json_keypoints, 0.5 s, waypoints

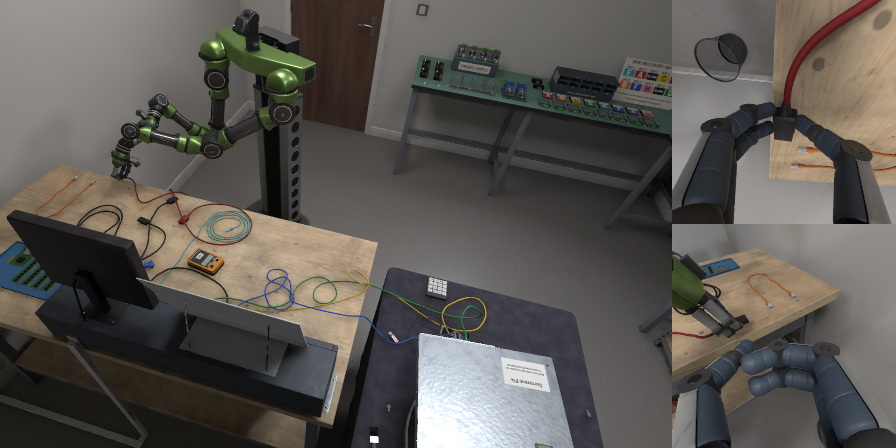R 521 -371 981, 90 -9 -42, -10 -99 0, 3, tips 0 -42 145, 12 -21 103, -12 -22 103. L 666 -258 902, 14 -28 -95, 91 42 1, 19, tips 0 19 144, 12 -17 146, -12 -17 146. Base. Camera 1241 1347 2107, -59 -39 -70, -62 78 8
{"right": {"points": [412.3, -360.7, 1031.2, 521.7, -359.7, 980.6, 519.4, -383.1, 980.5], "thumb": [0.0, -42.1, 145.4], "index": [11.5, -21.5, 102.8], "middle": [-11.5, -21.6, 102.7]}, "left": {"points": [649.9, -224.3, 1015.6, 684.1, -249.9, 901.8, 648.4, -266.2, 901.5], "thumb": [0.0, 19.3, 143.6], "index": [11.5, -17.1, 146.3], "middle": [-11.5, -17.0, 146.1]}, "base": [0.0, 0.0, 0.000]}

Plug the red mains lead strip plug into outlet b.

{"right": {"points": [412.1, -360.5, 1031.4, 521.5, -359.6, 980.8, 519.2, -382.7, 980.7], "index": [11.5, -21.6, 102.5], "middle": [-11.5, -21.7, 102.4]}, "left": {"points": [644.0, -169.9, 1134.3, 672.0, -184.8, 1018.0, 650.6, -196.2, 1016.8], "thumb": [0.0, -10.9, 127.7], "index": [11.5, 9.8, 133.3], "middle": [-11.5, 7.7, 134.6]}, "base": [-0.1, -0.2, 0.000]}
